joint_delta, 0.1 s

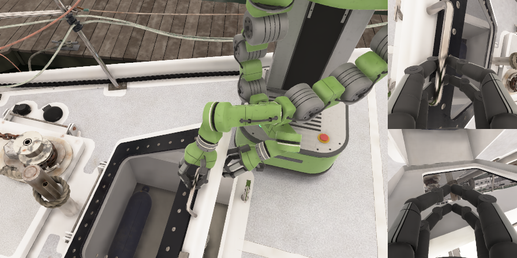R joints -30 -27 42 95 67 133 131, 427 -251 340, 34 -81 -48, 94 28 20, 0, tips 18 -8 146, 18 5 146, -18 5 146, -18 -8 146. L joints -52 48 25 40 137 106 -63, 547 -327 437, 40 -24 -89, 12 -94 31, 0, tips 18 -2 141, 18 -11 147, -18 -9 146, -18 1 142. Torso joints 110. Camera 935 -196 1315, -55 -16 -82, -26 97 -1

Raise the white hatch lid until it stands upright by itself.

R505500502505505497498500t500502499i500496498m500497499r500503498 L496518496488494502499501t500491495i500531482m500529483r500482488
